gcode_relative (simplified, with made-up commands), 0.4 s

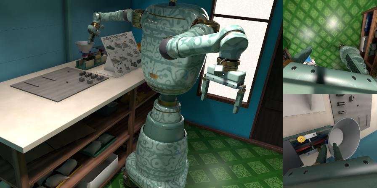R 99 -755 185, 46 18 -87, 82 29 49, 21. L 410 554 269, 0 0 -100, 0 -100 0, 110. Base. Camera 1126 918 603, -64 -66 -39, -74 67 7

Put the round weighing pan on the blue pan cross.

T1 G91 G1 X-2.2 Y-1.4 Z2.8 A-0.1 B0.3 C0.0 S21.9
